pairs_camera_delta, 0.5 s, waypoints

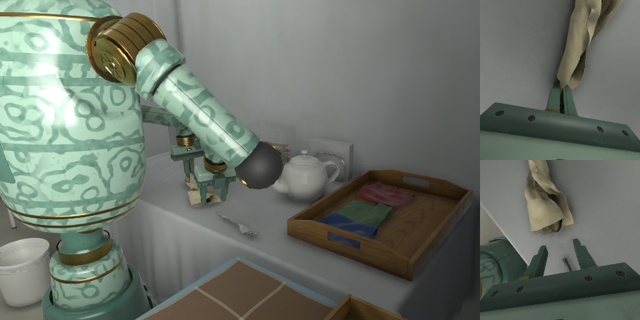R -78 113 1133, -9 79 61, 93 -15 34, 50. L -177 61 1374, 7 96 27, -92 17 -35, 4. Base. Camera 495, -5 -95 -31

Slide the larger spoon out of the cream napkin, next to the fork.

R: position x=-11 y=+6 z=+24 rotation rx=+1.1 ry=+0.8 rz=+0.6 | L: position x=+0 y=+0 z=+0 grip=+1
